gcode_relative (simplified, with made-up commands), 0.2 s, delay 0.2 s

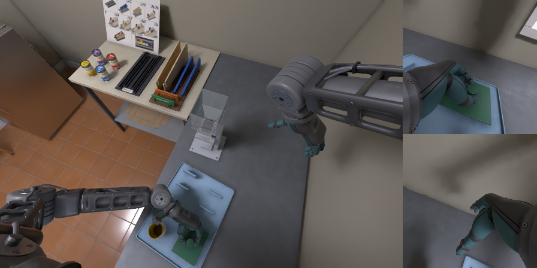R 511 -133 372, 15 12 -98, -11 -99 -13, 96, tips 15 -12 123, 21 106 124, 4 106 125, -13 107 122. L 129 32 36, -69 -30 -66, -40 92 0, 24, tips 15 -25 124, 24 -65 125, 6 -62 126, -10 -40 67. Base. Head 22 63. Camera 218 24 803, 42 17 -89, 38 -93 0

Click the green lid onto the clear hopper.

T2 G91 G1 X0.0 Y0.0 Z0.0 A0.0 B0.0 C0.0 S7.9
T2 M100 (thumb) 0.1 -6.3 -1.0
T2 M100 (index) -0.2 3.1 -0.1
T2 M100 (middle) 0.0 2.9 -0.2
T2 M100 (ring) 0.0 0.0 -1.1
